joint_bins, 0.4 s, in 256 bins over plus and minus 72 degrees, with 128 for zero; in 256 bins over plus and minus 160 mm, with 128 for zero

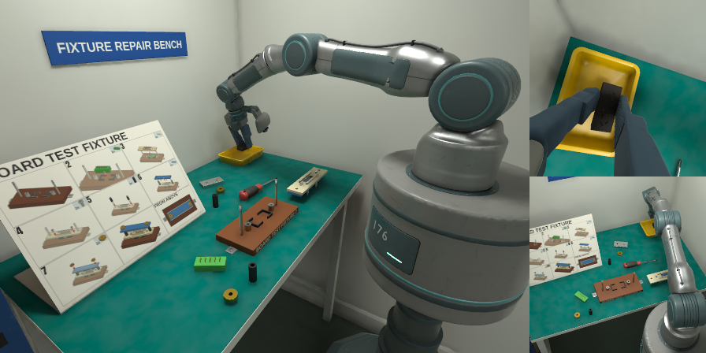R joints 65 77 40 -22 64 -93, 277 -729 70, -30 -16 -94, -61 79 6, 30. Torso joints 257. Base. Camera 589 408 483, -29 -86 -43, -95 32 0

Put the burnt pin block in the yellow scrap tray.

128 135 123 128 126 129 74 128 128 128 128
